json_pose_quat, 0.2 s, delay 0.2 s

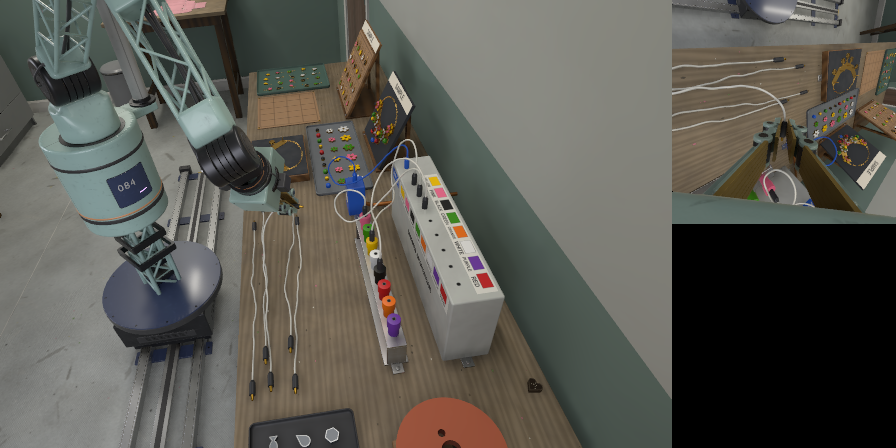R 761 119 150, -23 55 -80, -39 70 60, 11. Camera 1434 -450 844, -51 55 -66, 77 63 -7
{"arm": {"position": [0.761, 0.119, 0.150], "rotation": [0.048, 0.230, -0.920, -0.313], "gripper": 0.011}}

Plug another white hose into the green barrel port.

{"arm": {"position": [0.807, 0.119, 0.160], "rotation": [0.112, -0.106, -0.899, -0.410], "gripper": 0.000}}
